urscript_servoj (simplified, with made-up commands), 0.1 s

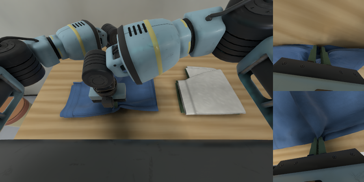R joints 131 -3 -105 99 99 -73 97, 376 93 856, 0 0 -100, 5 -100 0, 4. L joints 115 16 -96 66 91 -83 -124, 604 103 805, -6 1 -100, 11 -99 -1, 15. Torso joints 363. Base. Head 0 58. Camera 198 0 1249, 53 0 -85, 0 -100 0
right: servoj([2.2924, -0.0591, -1.8328, 1.7341, 1.7201, -1.2705, 1.6939])
right: rq_move(247)
left: servoj([2.0086, 0.2806, -1.6788, 1.1498, 1.5847, -1.4550, -2.1577])
left: rq_move(221)
set_torso([0.363])
set_base([0.000, 0.000, 0.0000])
set_head([0.0009, 1.0117])

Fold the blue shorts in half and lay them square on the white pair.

right: servoj([2.2924, -0.0587, -1.8325, 1.7332, 1.7206, -1.2708, 1.6930])
right: rq_move(255)
left: servoj([2.0045, 0.2795, -1.6805, 1.1471, 1.5827, -1.4498, -2.1595])
left: rq_move(225)
set_base([0.000, 0.000, -0.0001])
set_head([0.0009, 1.0098])
